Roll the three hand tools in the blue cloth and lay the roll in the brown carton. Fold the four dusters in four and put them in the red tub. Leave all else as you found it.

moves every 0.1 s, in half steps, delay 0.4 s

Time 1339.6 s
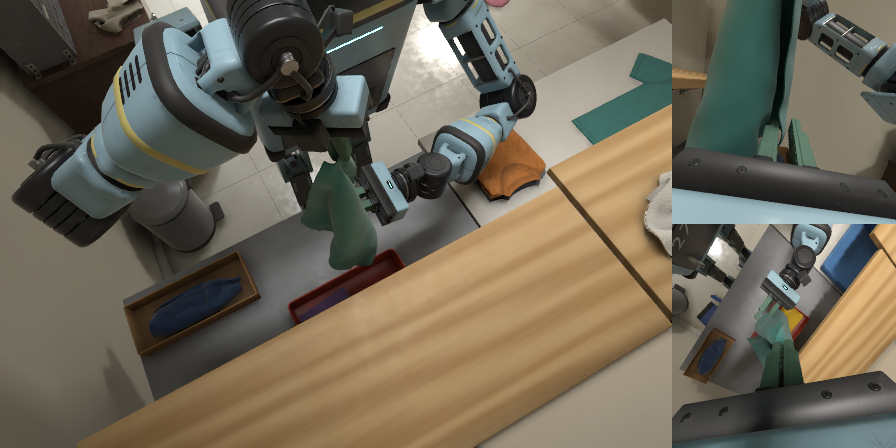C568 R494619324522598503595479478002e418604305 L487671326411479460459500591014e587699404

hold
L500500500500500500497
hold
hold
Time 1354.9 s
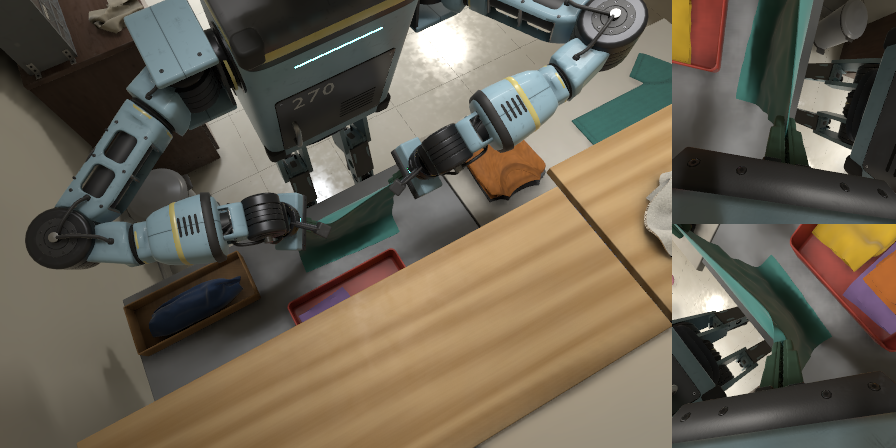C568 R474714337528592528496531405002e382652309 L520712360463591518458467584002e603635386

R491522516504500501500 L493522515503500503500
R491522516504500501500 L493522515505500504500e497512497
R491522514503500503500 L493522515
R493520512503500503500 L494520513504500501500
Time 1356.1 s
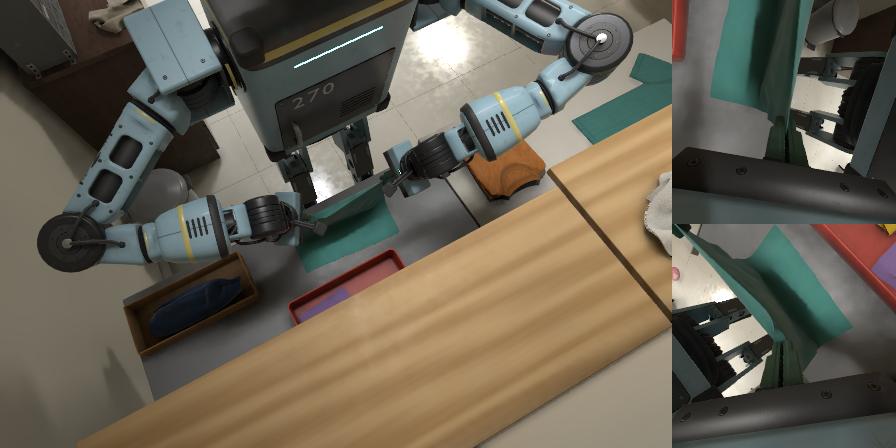C568 R470725345525591534495536407002e382657311 L516723368461589524459459581002e601643384

R494508508503500503500e503498497 L495508506
R489516517505500504500 L490516512502502501500
R488520521506500502500 L490520515503502503500
R488520521504500501500 L491518514502502504500
R486520520503500503500 L490520515
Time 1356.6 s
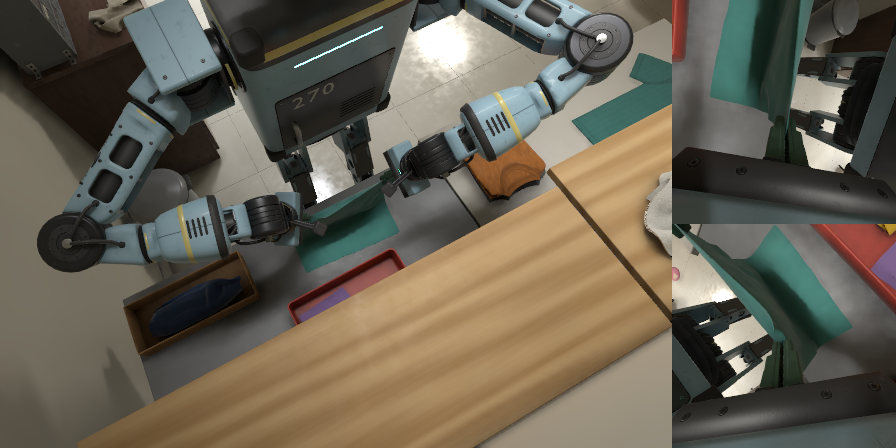C568 R470725345525591534495537407002e382657311 L516723368461589524459459581002e601643384

R486518520505500504500 L490520515502502501500
R486520520506500502500 L491520514502504501500
R488522521506500502500 L490520512502504501500
R485522524505500504500 L487522515502502501500
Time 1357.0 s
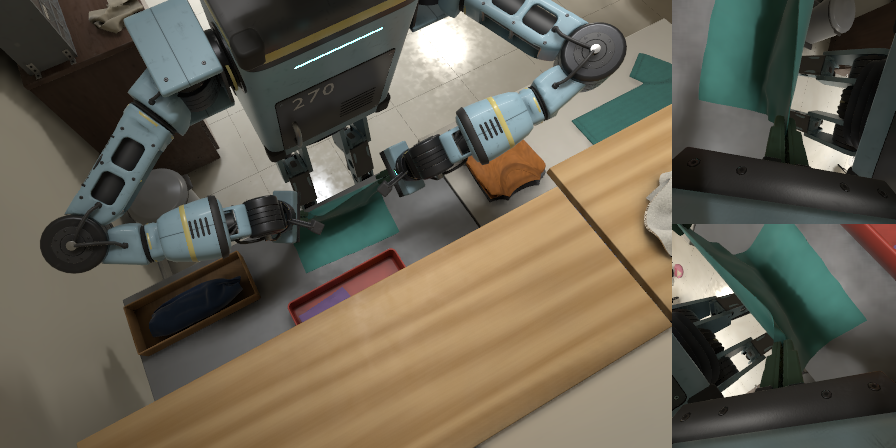C568 R467730349523590538494540408002e382659311 L513727371459587526461457582002e601646383

R484524526505500504500 L489524517500502503500
R484522523506500502500 L489524517500502503500
R486520520 L491520514502502501500e491510495
R490514512503500503500 L494512508502502501500
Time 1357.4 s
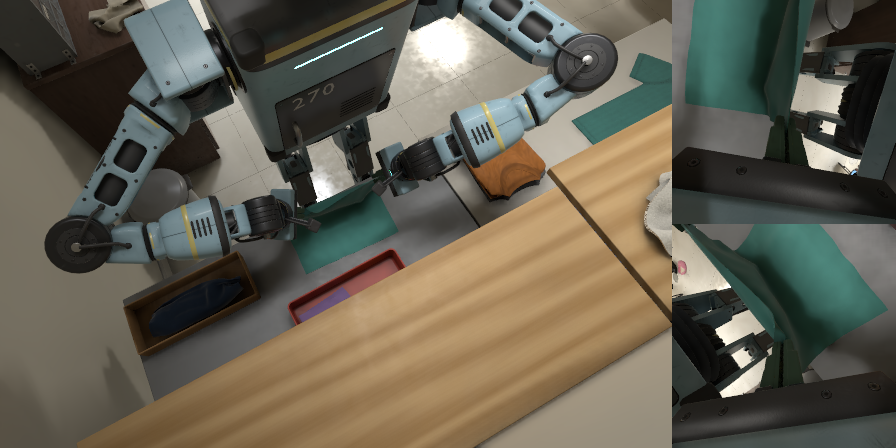C568 R464734354521589541493543410002e381661312 L511732374459587528463456582002e599650382

R495508503 L497506500
R501504490 L503504490500502500500
R508500478498500499500 L510502479
R513498469 L513500472
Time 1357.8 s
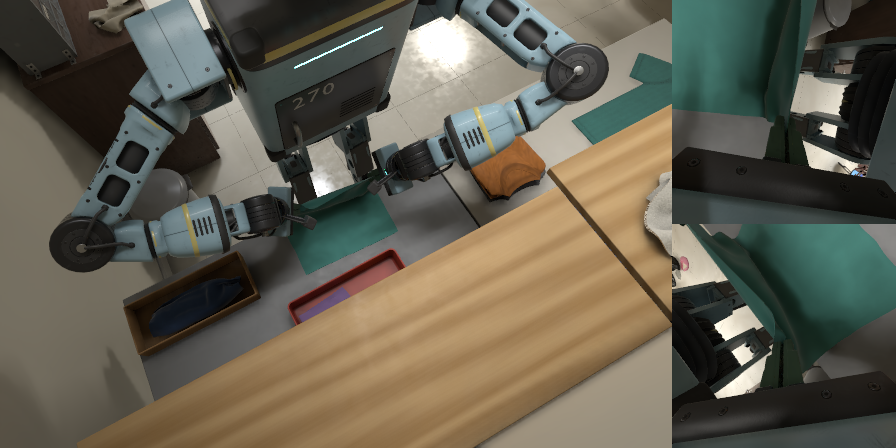C568 R461739359520588544492546412002e380664314 L509737377458586529465455582002e598654381

R514500468498500499500 L515500466
R513502469497498500500 L515500466
R513502469496498499500 L514502470
R510504472496500499500 L512506473
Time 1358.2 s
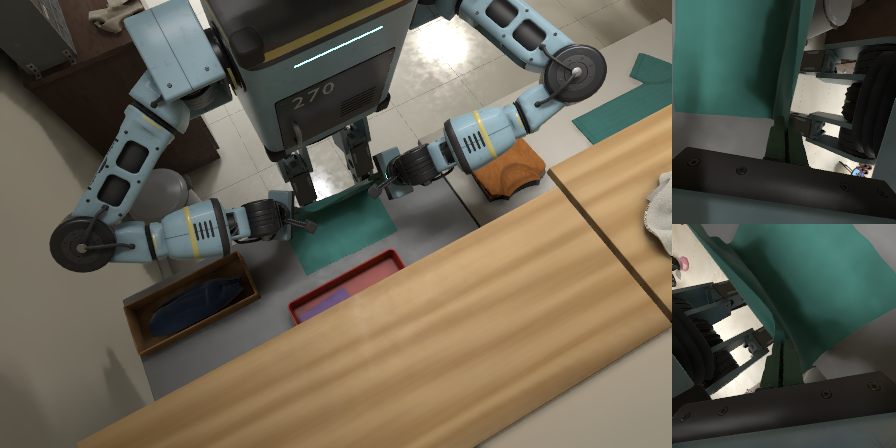C568 R462739356520587544492546412002e380663314 L510738374458586529466455583002e597654381

R508508475496500499500 L511510475
R509512476497500497500 L511514475
R509516476497500497500 L509518476498500499500
R508518478496500499500e511500493 L511522478e492506494
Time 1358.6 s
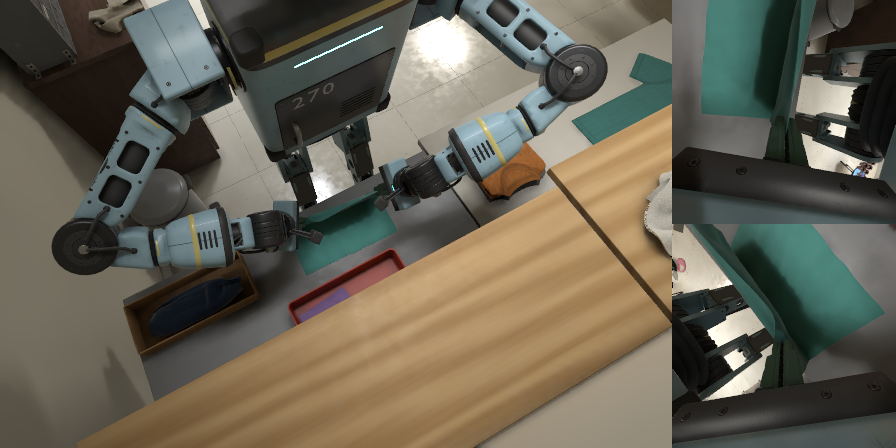C568 R465740349521588542493544411002e382663312 L513738367458586529466455583002e597655381

R507518480496500499500 L510522479
R505512488 L505514488
L501504498498500499500
R500500500
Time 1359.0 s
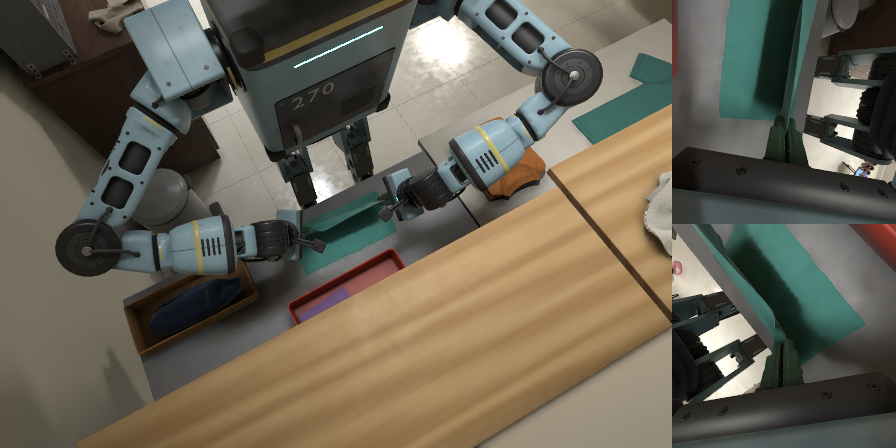C568 R467743344522589540494542410002e384664312 L515741362458586529466456583002e596657381

hold
L501500498
hold
L500500500
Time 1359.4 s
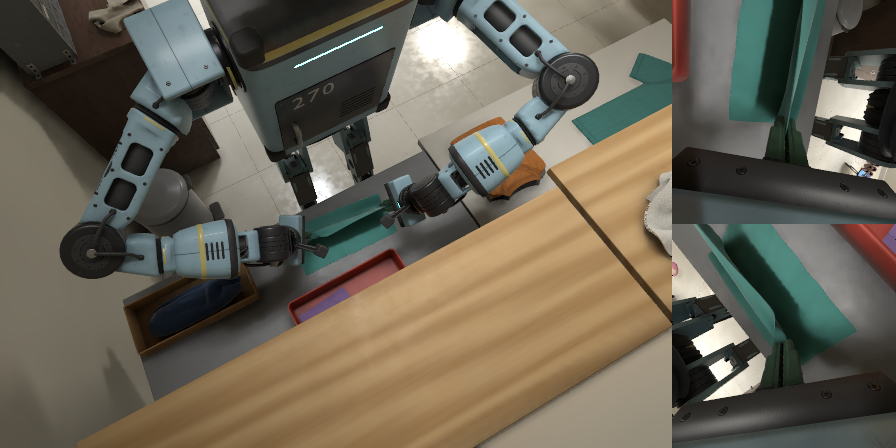C568 R468745342522589539494541409002e385664311 L516744360459587528465457583002e595658380

R498500499 L500502500
R502506491498500499500 L504506493
R506512484496500499500 L507512485
R507516480496500499500 L506516484
R507516480494500498500 L506518484
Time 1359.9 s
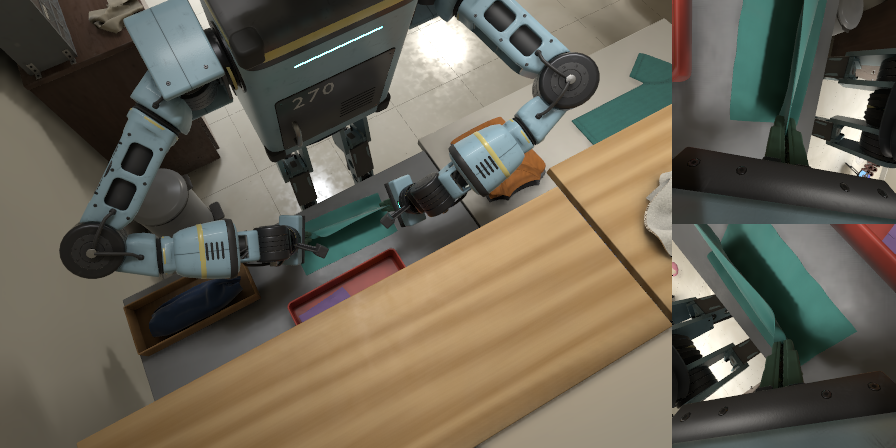C568 R468745342522589539494541409002e385664311 L516744360459587528465457583002e595658380

R504516483 L504518485
R504516485496500499500 L503518487
R504518485496500499500 L505520488
R504520485497500497500 L505522488500498500500
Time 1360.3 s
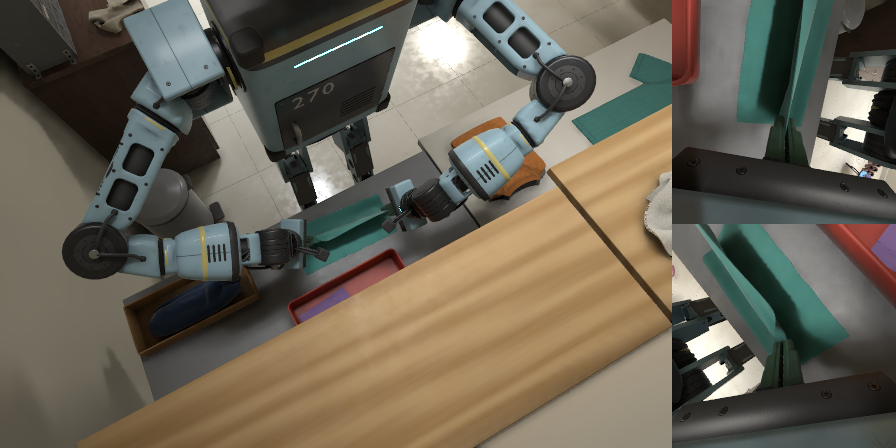C568 R469747339523590537495539408002e386665311 L517746357459587528465456583002e594660379

R505520488497500497500 L503522490
R503518490496500499500 L502520491500498500500
R500512494496500499500 L501512496
L501504498
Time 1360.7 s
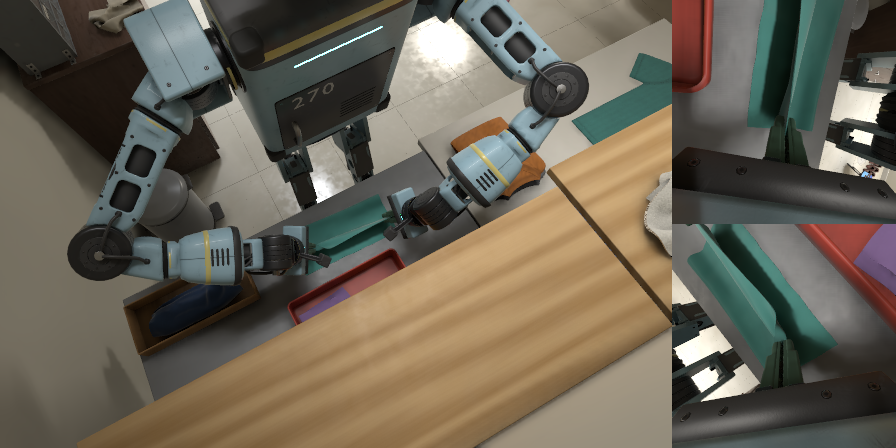C568 R470751335525591534495536407002e387666310 L518750354459587528465456583002e593663379

hold
hold
R502502494 L503504497503500500500
R505504491498500499500 L504506493504500501500
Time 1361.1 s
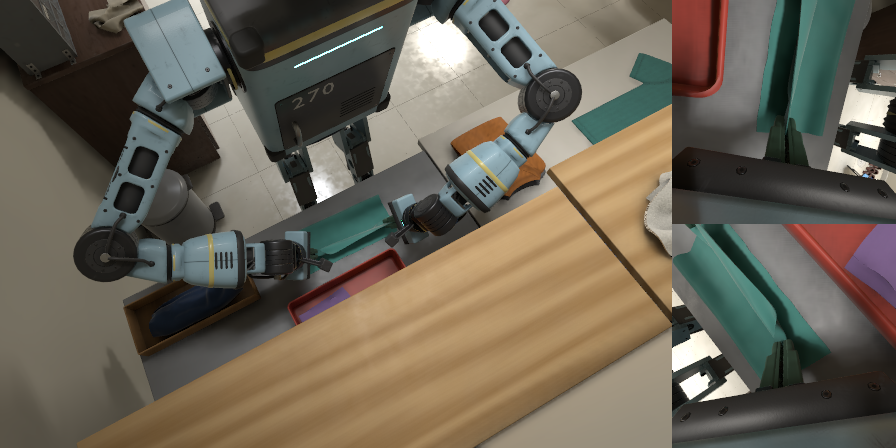C568 R471754333526591532496534406002e388668310 L518754352458586528464456583002e591666379

R502504494
R501502498498500499500
R500500500
hold
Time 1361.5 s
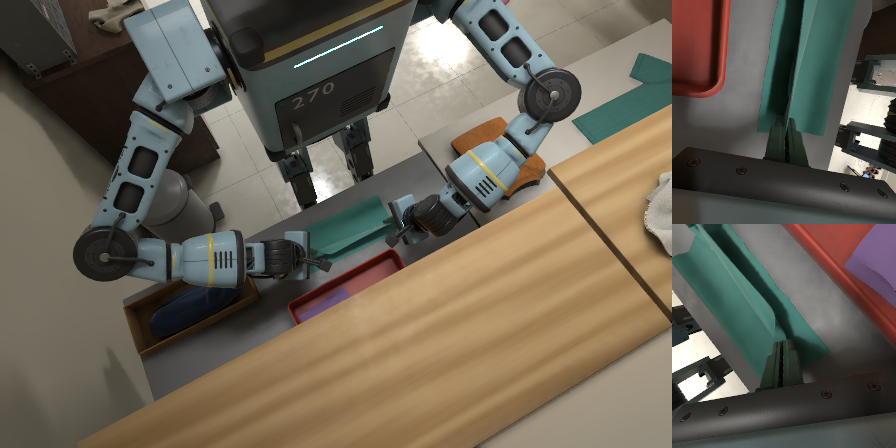C568 R471755333526591531496534406002e388668310 L518755352458586528464456582002e591666379

hold
hold
hold
R500500500500500500524 L500500500500500500524
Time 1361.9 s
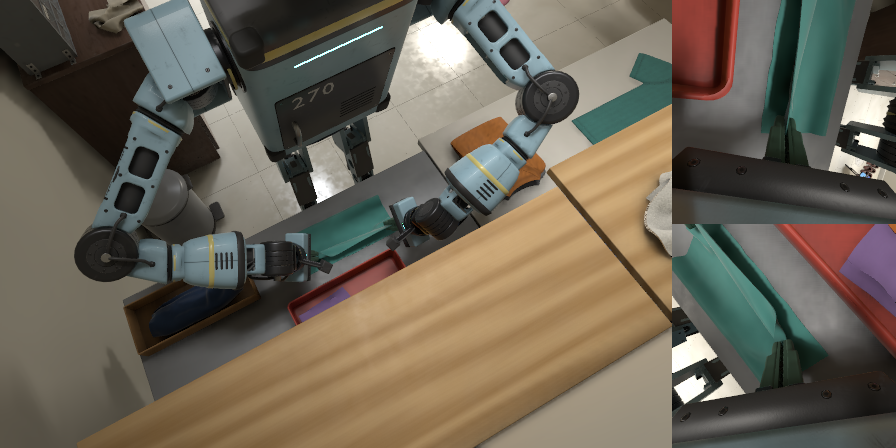C568 R471755332527591530496533406002e388668311 L519755351458586529464455582002e591667379

hold
hold
hold
hold
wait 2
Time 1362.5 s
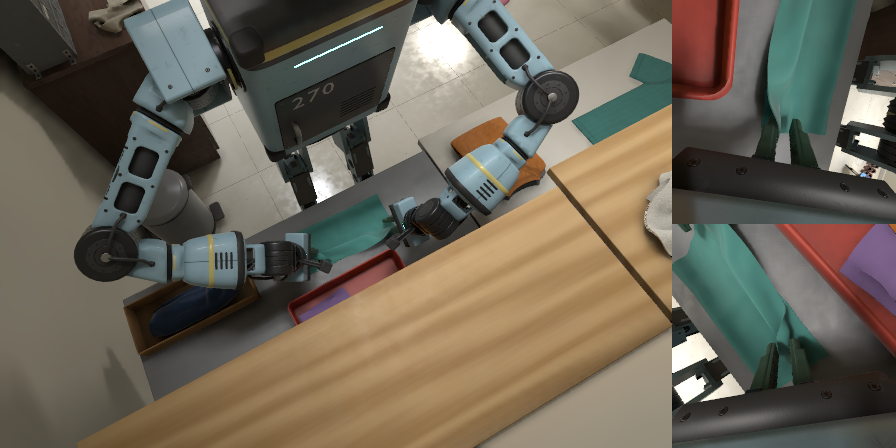C568 R471755332527591530496533406016e388668311 L519755351458586529464455582017e591667379

hold
R496486486 L513490490491494498500e513480503
R492472475 L524480481484490497500e526466509
R494464479 L527472483483490499500
R495466491 L522474495480492502500
R498464496 L520470501481492505500
R500464500 L520468504481494507500
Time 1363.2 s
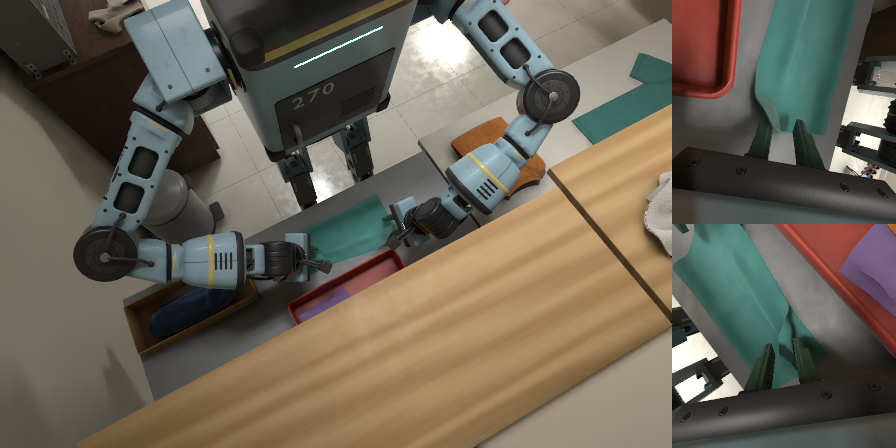C568 R471754331527591530496533406026e388667311 L520754350458587526463457582026e592666379

R502464501 L520466504479496509500
R502464501e495480496 L522464505479496509500
R502464501 L522462508482496509500
R500466503 L520464507484496507500
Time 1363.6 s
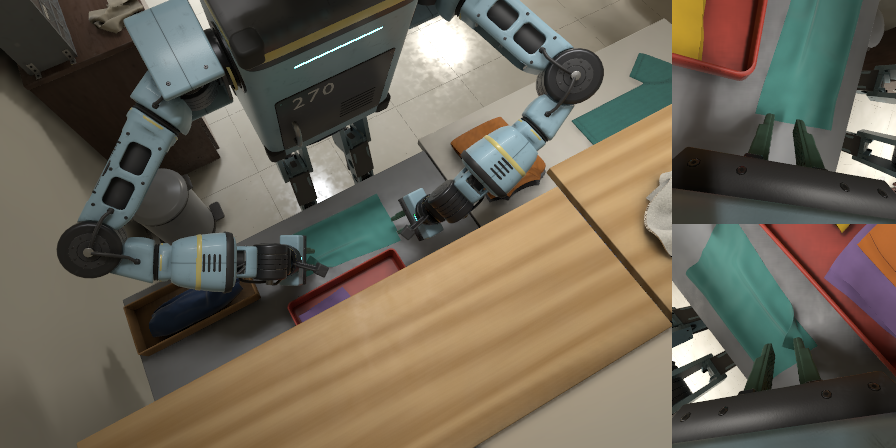C568 R470746328527591530496532405026e385663311 L525748349456589510457469585026e600659385

R500478503 L512476505488498505500
hold
R500500500
hold
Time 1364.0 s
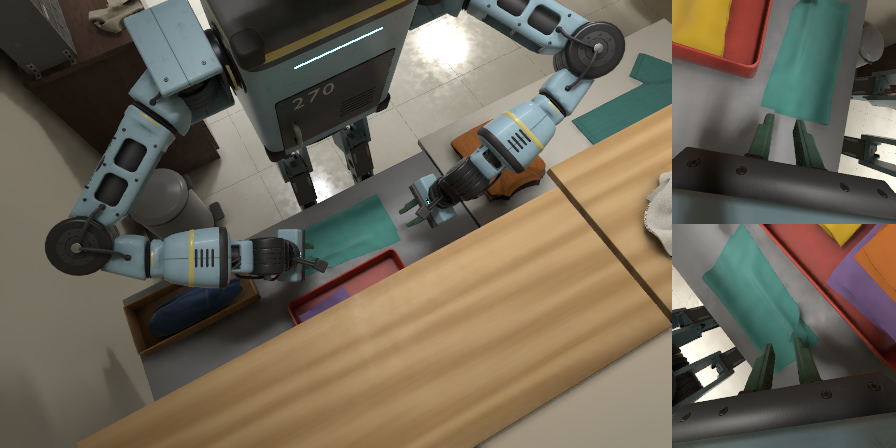C568 R470739328527591530496532405026e383659310 L529741350451587497456478587026e609655395

R503500503499502502515 L502500501500500500539
R516500518501512508500 L509492505497498503500
R530502536501522517500 L516484509495498506500e517490530
R538506542500526518500 L521482510492498506500e519488537
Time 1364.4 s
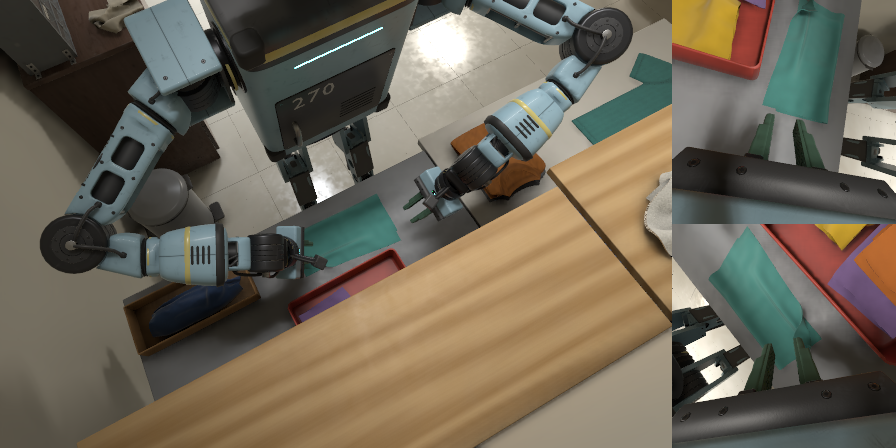C568 R470735329527591530496533406026e382658311 L531737350448585490456483588026e611653400

R538508542500528518500 L521482510491498508500
R536510541502528520500 L518482510491500508500
R535510542502528520500 L518482510492500506500
R536510541502528520500 L516482509492498506500
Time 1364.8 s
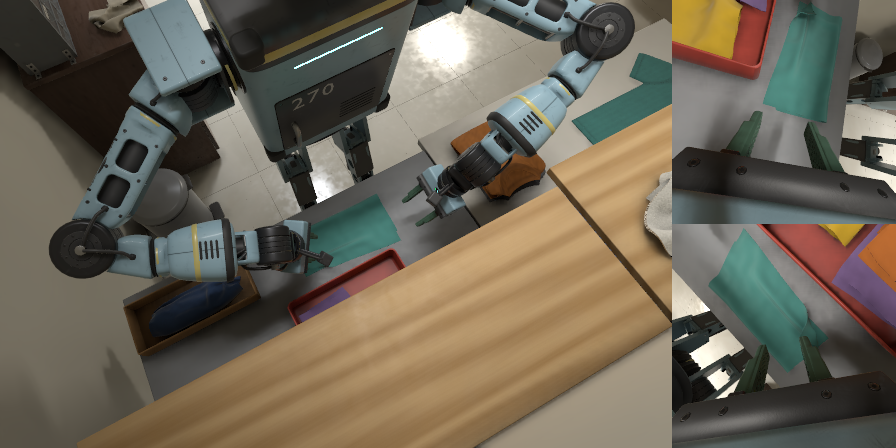C568 R472735331525592529489532406041e387660308 L532736351447584489455484588056e613653403

R538512542500526518500e579524490 L518484507491498508500
R538514542497528516500 L518484507492498506500
R538514539494530513500 L515484507494500508500
R538518539492530509500 L514486509494500508500
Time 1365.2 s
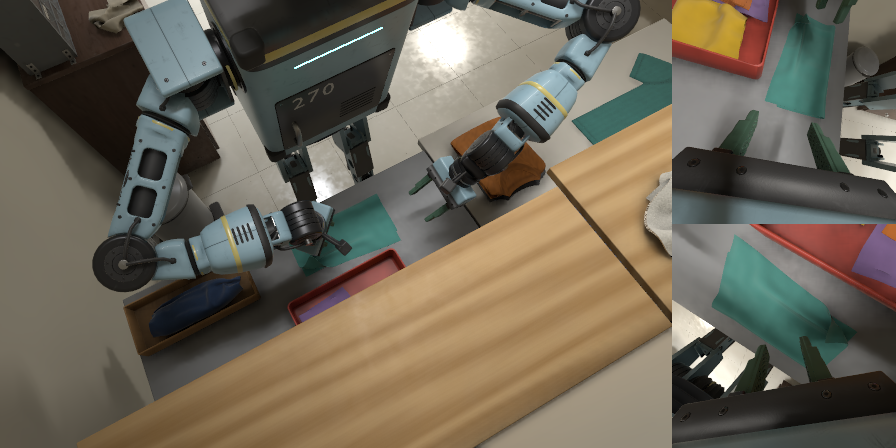C568 R480737341516595525465530411041e402666304 L537732353443580483455487589065e617652412

R539520538491530508500 L515486507493500505500
R538522539488530508500 L515484504493500505500
R539526538488530508500 L515484504493498505500
R539528538489530507500e571538528 L513486506493498505500
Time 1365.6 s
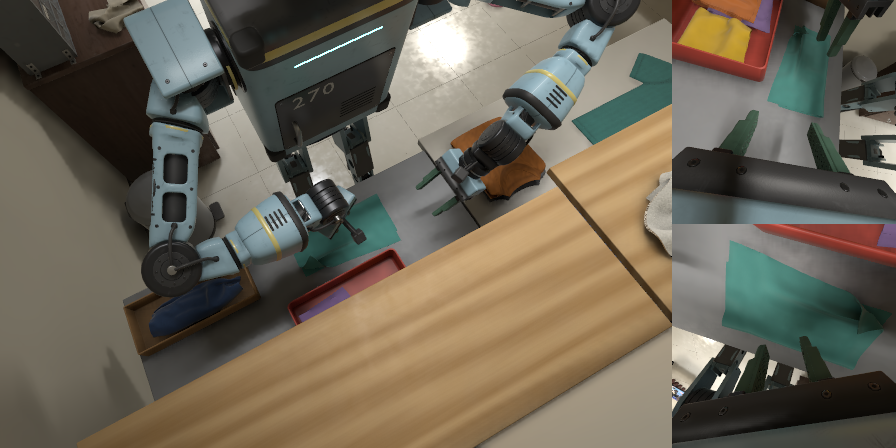C568 R490740351508598521441521422041e419672303 L541728355438575477455490589065e619651421

R538530539489530507500e570536532 L510486506492500506500
R538532539488530508500 L510486506492500506500
R536530535489528507500 L512486505493500505500
R522520521492518504500
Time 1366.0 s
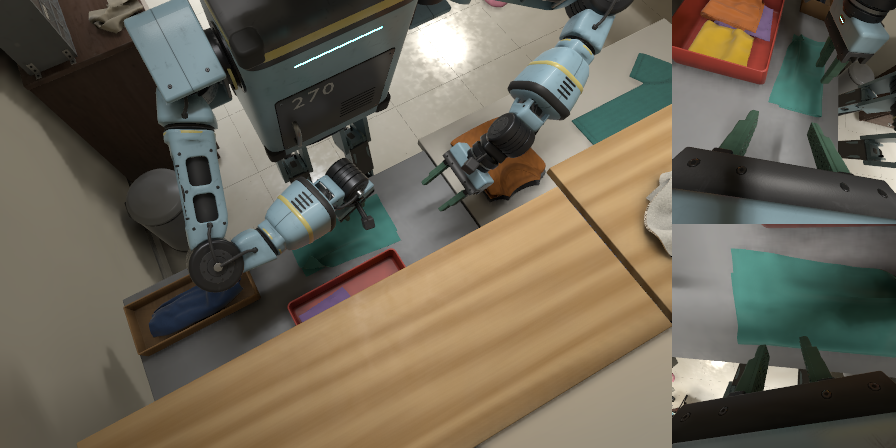C568 R497745359506599512425512435041e434682308 L544725356436572473455493589065e620651428

R506506505497506500500
R500500500
hold
hold
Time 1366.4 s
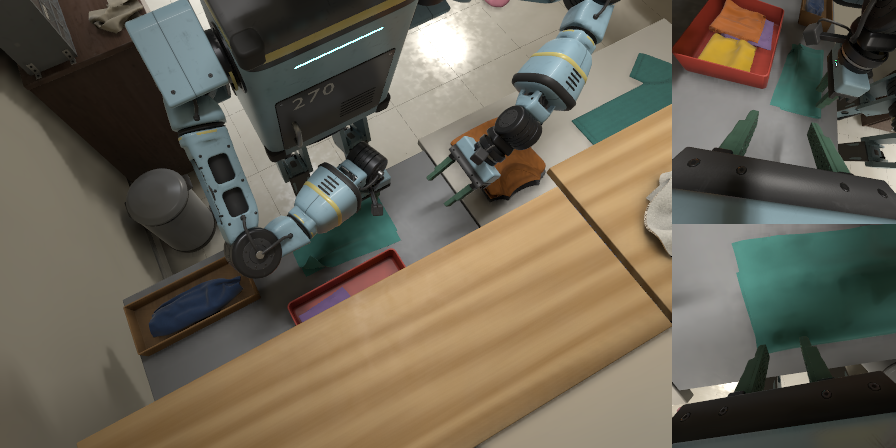C568 R506752368501600502411501455041e448690316 L547721358433567469455497589065e621652435

R500504500
R498510499
R498512499
R500512500
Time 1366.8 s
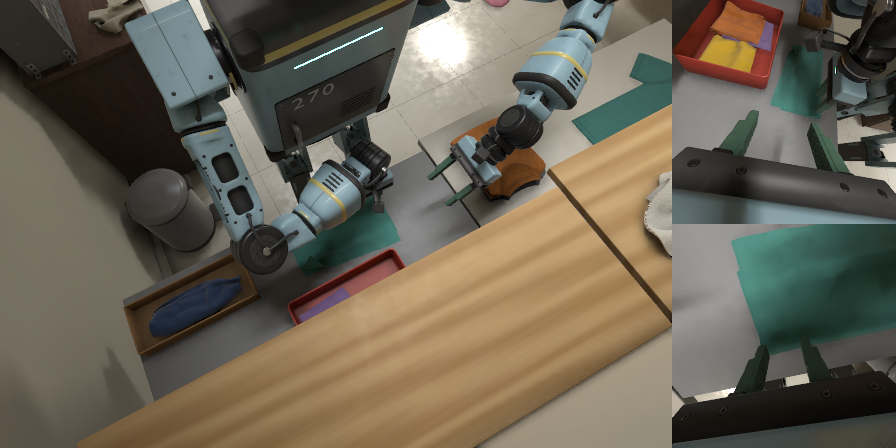C568 R507753369500600501409501458041e450691317 L547721358433567469455497589065e621652435

R502512501
R500512500
R499510502
R499510502
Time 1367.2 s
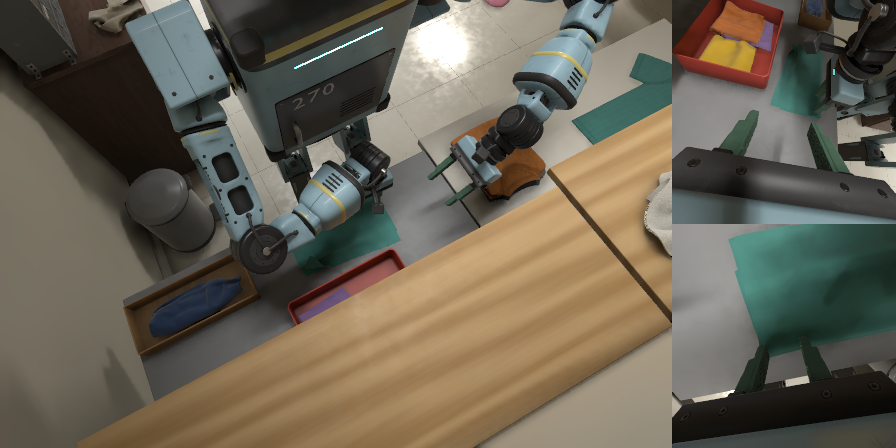C568 R507755369500600501409501458041e449691317 L547721358433567469455497589065e621652435

R499510502
R497510503
R498508506
R497502510
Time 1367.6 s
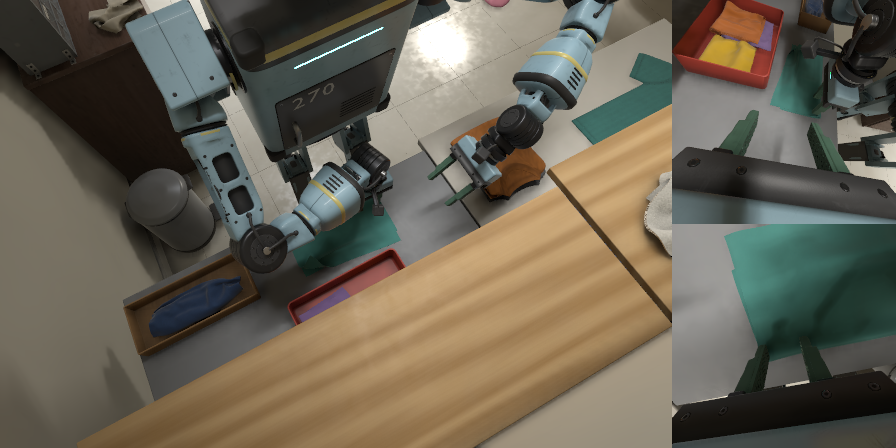C568 R507757369500600501409501458041e449692318 L547721358433567469455497589065e621652435

R497500510
R495500509
R494500510
R494500510
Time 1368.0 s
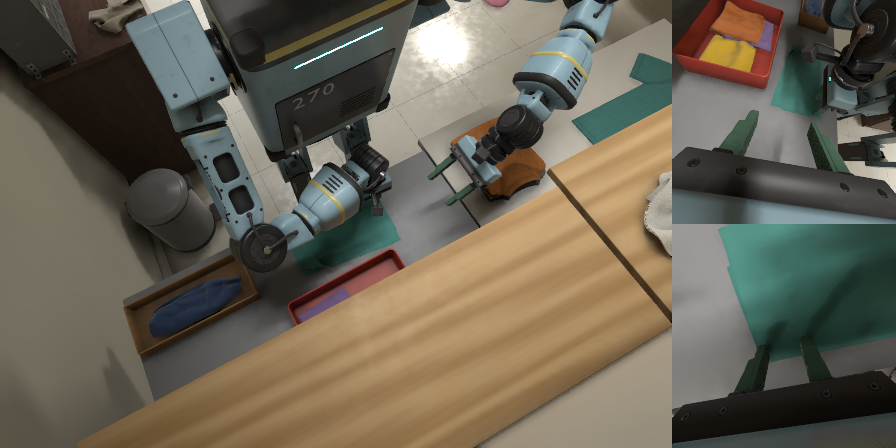C568 R507759370500600501409501458041e449693319 L547721358433567469455497589065e621652435

R498500506
hold
hold
hold
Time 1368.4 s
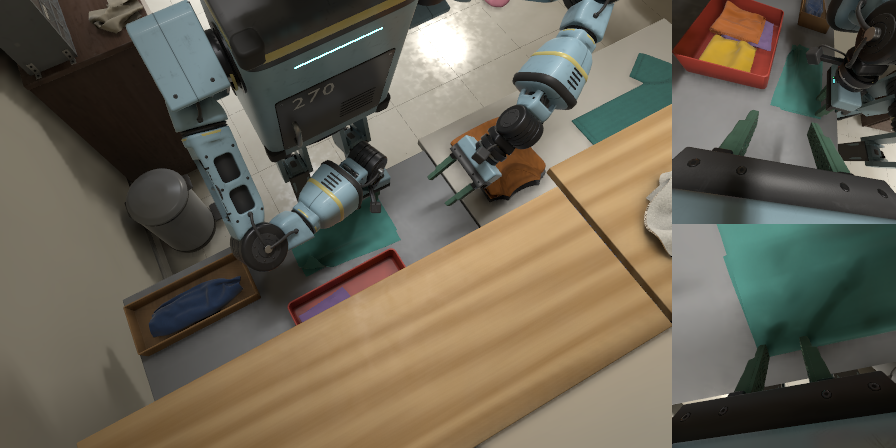C568 R506759372500600501409501458041e449694320 L547721358433567469455497589065e621652435

R503500497
R504500493
R505500491
R505500491e504490495
R504502493
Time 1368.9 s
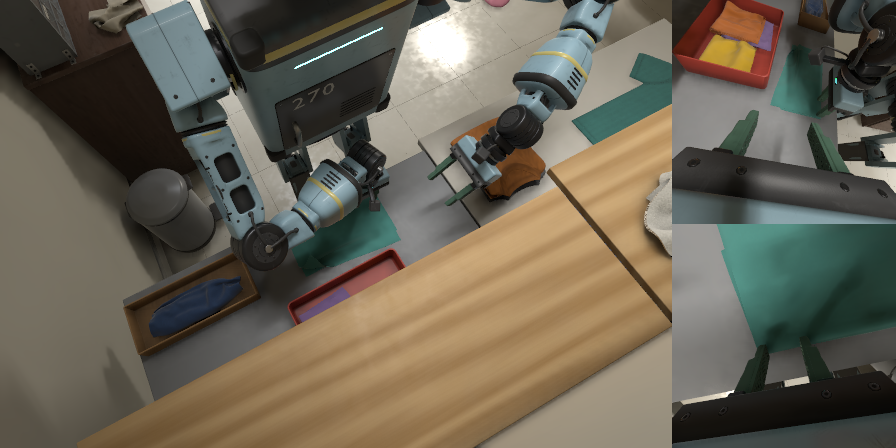C568 R505759373500600501409501458041e449695320 L547721358433567469455497589065e621652435

R502504494
R500508497
R500508500
R500500500 L500500500
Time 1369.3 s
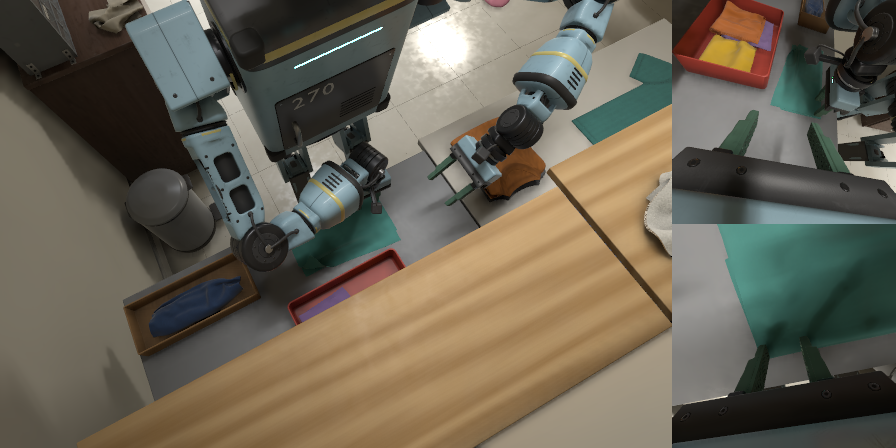C568 R507759371501600501409501458041e449694319 L547721358433567469455497589065e621652435

hold
hold
hold
hold
hold
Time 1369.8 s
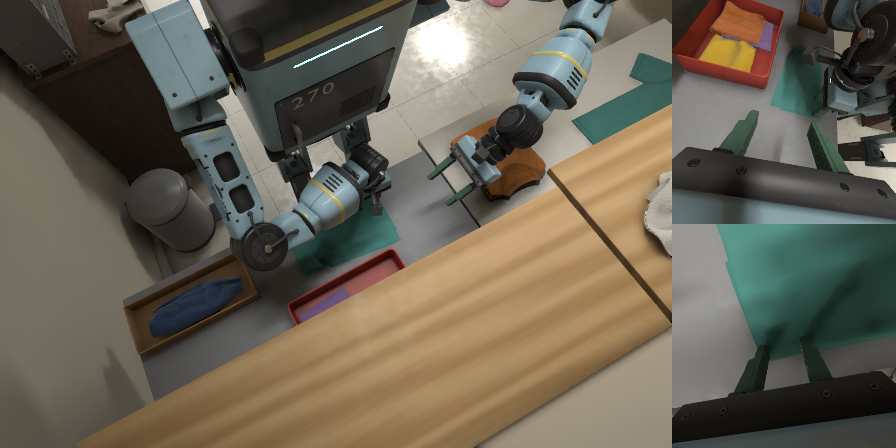C568 R507760371501600501409501458041e449693319 L547721358433567469455497589065e621652435

hold
R497500503
R496500505
R496502507
R496502507
R496502507
R496502507
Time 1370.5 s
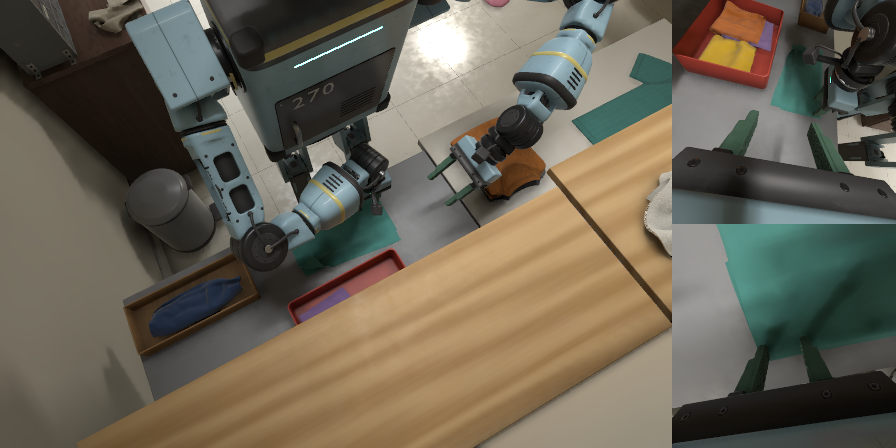C568 R507760371501600501409501458041e449693319 L547721358433567469455497589065e621652435

R495502509
R495502509
hold
hold
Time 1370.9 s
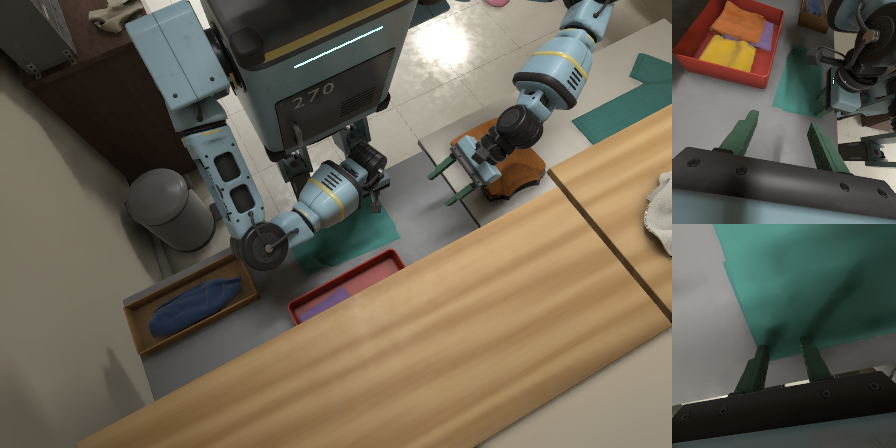C568 R506760372501600501409501458041e449694320 L547721358433567469455497589065e621652435

hold
R503484490
R509470476500500503500
R514470465
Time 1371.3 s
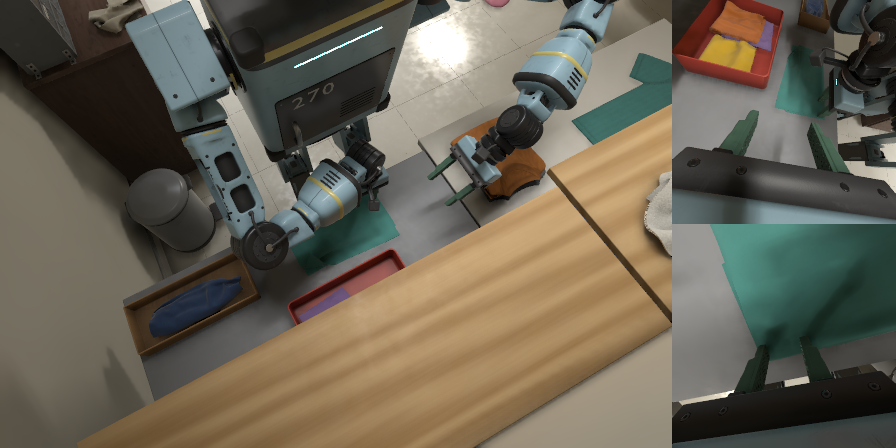C568 R505760374501600501409501458041e449695320 L547721358433567469455497589065e621652435

R519478459499502502500
R523486454
R524490452500502500500
R524494452e500478484
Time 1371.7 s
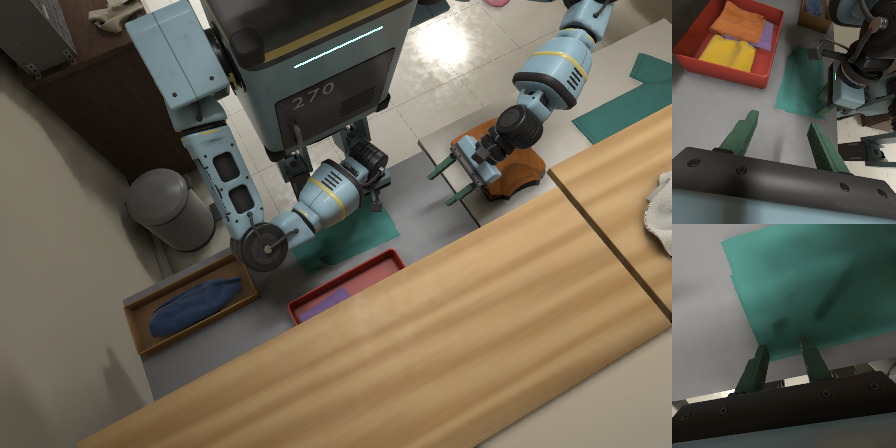C568 R506756370500600501409500458041e449693319 L547721358433567469455497589065e621652435

R524498452
R525502448
R524506450
R523506451
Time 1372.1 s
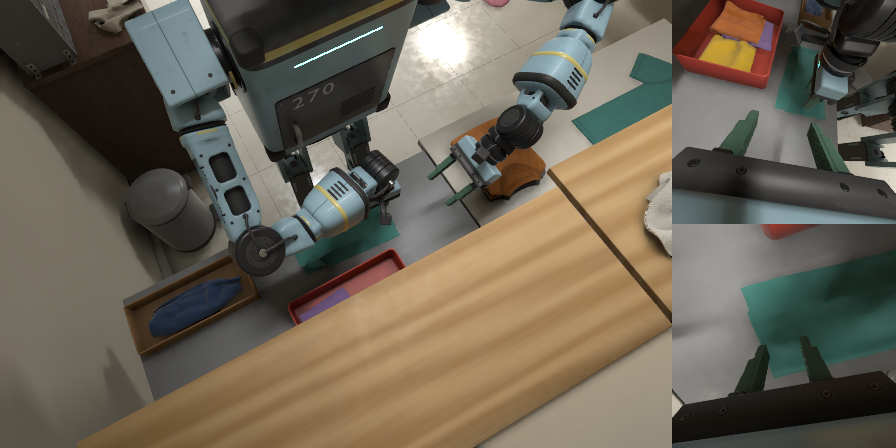C568 R511753360499600500409500459041e449689316 L547721358433567469455497589065e621652435

R520510457
R517522467
R512530476
R505522488
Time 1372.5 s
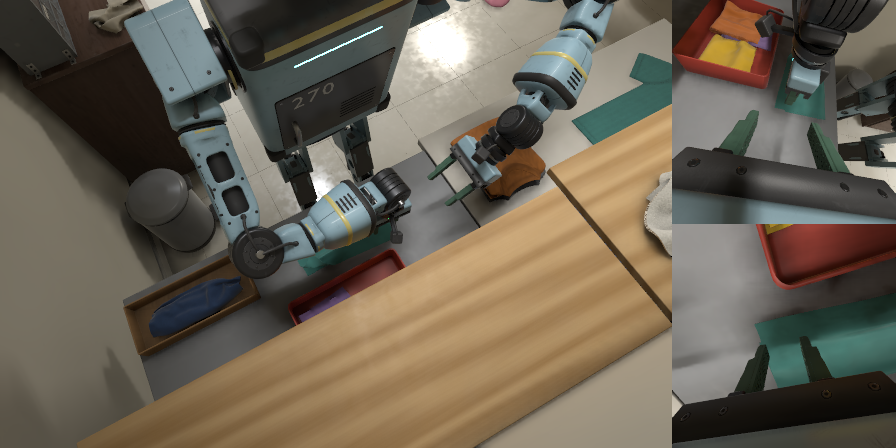C568 R517754349499600501409499459041e449685314 L547721358433567469455497589065e621652435

R501506496
hold
hold
R500502500
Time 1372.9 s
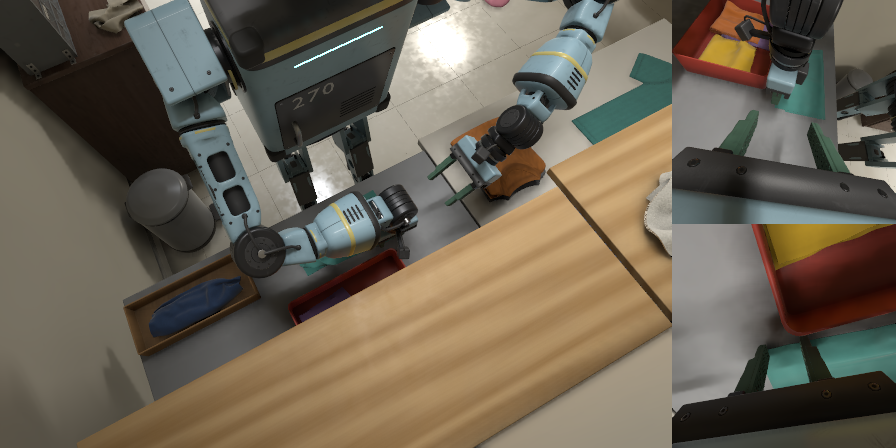C568 R520759343499600501409499459041e450686314 L547721358433567469455497589065e621652435

R500506500
R499508502
R500508503
R502508501
R500508500e504498498
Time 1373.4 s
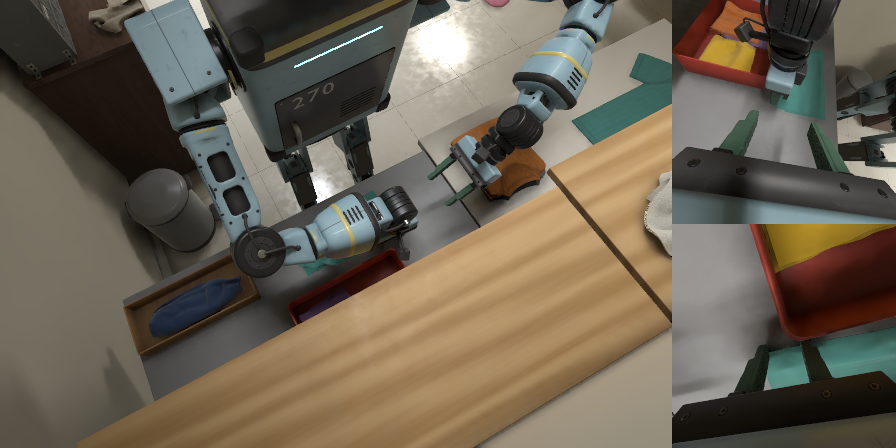C568 R520759342499600500409500459041e450686314 L547721358433567469455497589065e621652435

R500500500
hold
hold
hold
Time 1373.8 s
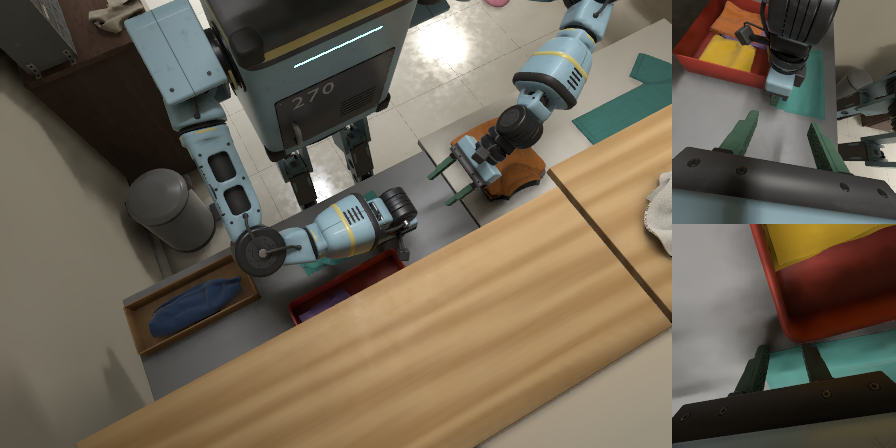C568 R520760342500600500409500459041e450687315 L547721358433567469455497589065e621652435

hold
hold
R499500502
R496502505
R496502507
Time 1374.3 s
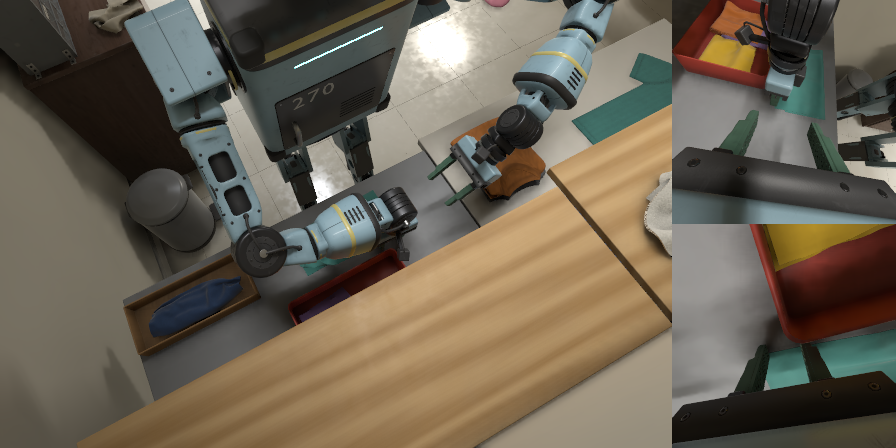C568 R520760342499600501409500459041e451686314 L547721358433567469455497589065e621652435

R495502509
R495502509
R495502509
R495502509
R495502509
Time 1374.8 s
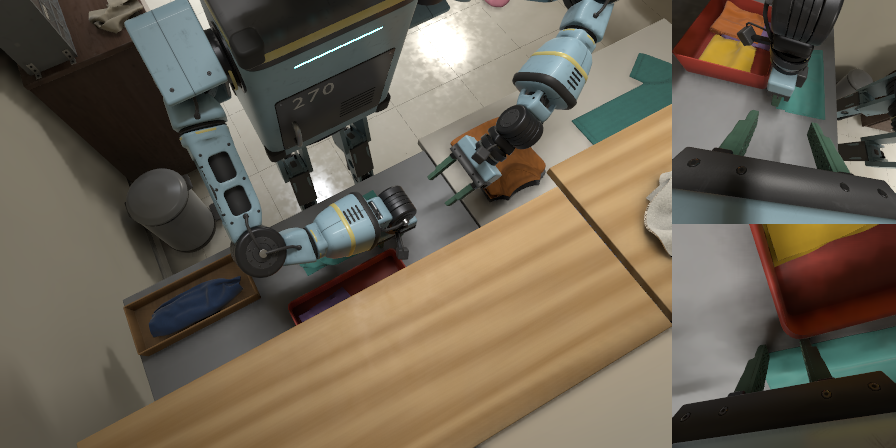C568 R520760343500600500409500459041e450686314 L547721358433567469455497589065e621652435

R495502509
R495502509
R495502509
hold
